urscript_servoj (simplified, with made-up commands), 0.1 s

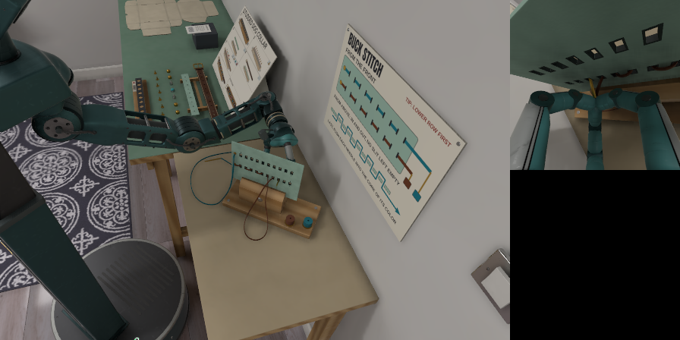R joints 31 56 51 -90 -96 -121, 417 -451 121, -57 -51 -65, 24 65 -72, 0, tips 0 -8 136, 8 4 136, -7 4 136. Torso joints 502. Base. Camera -194 -753 889, 56 37 -74, 59 -81 4
servoj([0.5350, 0.9787, 0.8895, -1.5713, -1.6707, -2.1134])
rq_move(255)
set_thumb([0.000, -0.008, 0.136])
set_index([0.008, 0.004, 0.136])
set_middle([-0.007, 0.004, 0.136])
set_torso([0.502])
set_base([0.000, 0.000, 0.0000])

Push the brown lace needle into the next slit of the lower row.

servoj([0.5385, 0.9519, 0.9799, -1.5700, -1.6509, -2.1591])
set_thumb([0.000, -0.005, 0.134])
set_index([0.004, 0.002, 0.134])
set_middle([-0.003, 0.002, 0.133])
set_base([0.000, 0.000, 0.0002])
